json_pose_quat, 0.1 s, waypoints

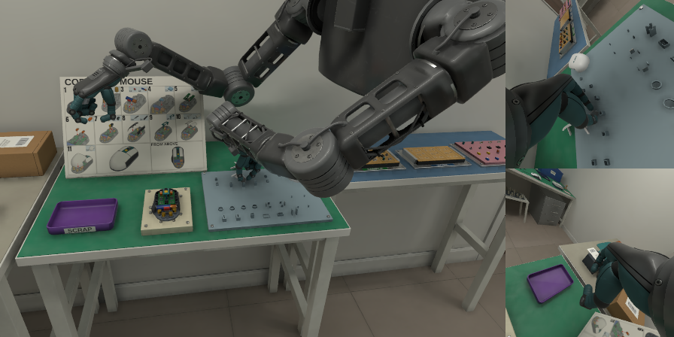R 621 -279 213, 15 4 -99, 95 26 15, 18, tips 17 24 107, 17 70 108, 6 43 75, -10 41 66. L 239 -191 23, 12 -23 -97, 99 0 13, 4, tips 15 -33 125, 16 -60 125, 6 -44 74, -10 -41 66. Base. Camera 651 636 587, -40 -77 -50, -90 44 5
{"right": {"position": [0.621, -0.279, 0.213], "rotation": [0.047, 0.607, 0.791, 0.062], "gripper": 0.018, "thumb": [0.017, 0.024, 0.107], "index": [0.017, 0.070, 0.108], "middle": [0.006, 0.043, 0.075], "ring": [-0.010, 0.041, 0.066]}, "left": {"position": [0.239, -0.191, 0.023], "rotation": [0.125, 0.706, 0.696, -0.036], "gripper": 0.004, "thumb": [0.015, -0.033, 0.125], "index": [0.016, -0.060, 0.125], "middle": [0.006, -0.044, 0.074], "ring": [-0.010, -0.041, 0.066]}, "base": [0.000, 0.000, 0.000]}

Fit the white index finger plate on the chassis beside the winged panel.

{"right": {"position": [0.620, -0.279, 0.213], "gripper": 0.017, "middle": [0.006, 0.043, 0.073]}, "left": {"position": [0.239, -0.191, 0.024], "rotation": [0.124, 0.706, 0.696, -0.030], "gripper": 0.000, "thumb": [0.015, -0.041, 0.125], "index": [0.016, -0.053, 0.126], "ring": [-0.010, -0.041, 0.065]}}
